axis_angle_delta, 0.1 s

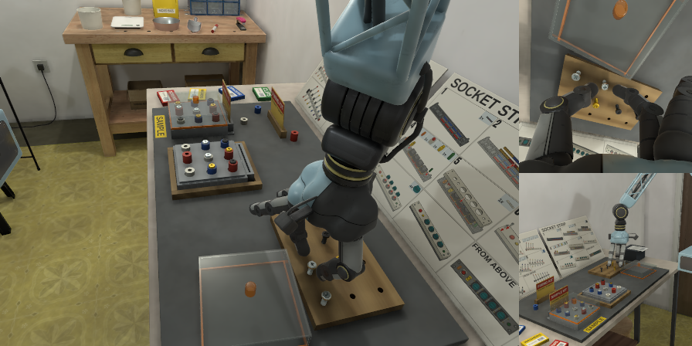R 607 62 73, -2 5 -100, -42 91 6, 25, tips 0 -25 176, 30 123 159, 0 23 178, -30 125 157. Camera 434 -233 483, 19 77 -61, 98 -18 7

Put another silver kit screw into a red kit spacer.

position: -0.1 0.0 -0.7; rotation: -0.16 -0.66 -0.74 0.1; gripper: 2.2; thumb: 0.0 0.3 0.0; index: 0.0 0.2 -0.2; middle: 0.0 -0.1 0.0; ring: 0.0 0.1 0.0
